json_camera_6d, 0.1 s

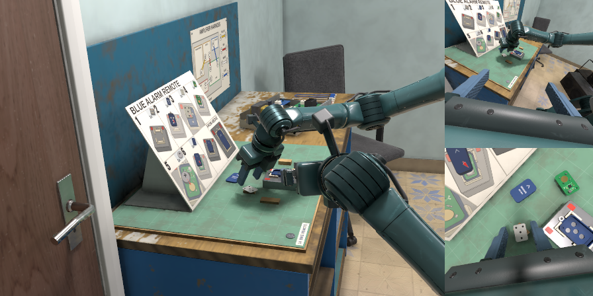R 70 77 1263, -26 68 69, 79 -26 55, 44. L 164 40 798, 0 -1 100, 100 -8 0, 110. Base. Camera 578, -6 -93 -35
{"right": {"position": [0.070, 0.077, 1.263], "rotation": [-0.551, -0.690, 0.470, 0.794, -0.262, 0.548], "gripper": 0.044}, "left": {"position": [0.164, 0.040, 0.798], "rotation": [-0.077, -0.997, -0.012, 0.997, -0.077, 0.002], "gripper": 0.110}, "base": [0.000, 0.000, 0.000]}

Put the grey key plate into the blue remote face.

{"right": {"position": [0.071, 0.090, 1.267], "rotation": [-0.552, -0.689, 0.470, 0.794, -0.263, 0.548], "gripper": 0.036}, "left": {"position": [0.164, 0.040, 0.798], "rotation": [-0.077, -0.997, -0.012, 0.997, -0.077, 0.002], "gripper": 0.110}, "base": [0.000, 0.000, 0.000]}
